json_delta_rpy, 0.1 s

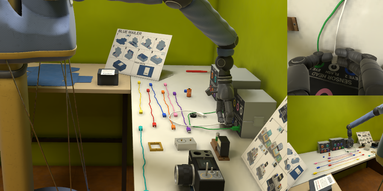R 779 -471 28, 4 -21 -98, 18 96 -20, 7, tips 0 -17 159, 15 9 160, -15 15 161. Base. Camera 90 -1874 640, 21 93 -31, 98 -22 3

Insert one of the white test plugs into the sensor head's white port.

{"arm": {"position": {"x": 2.4, "y": -0.5, "z": -0.6}, "grip": 0.00}}
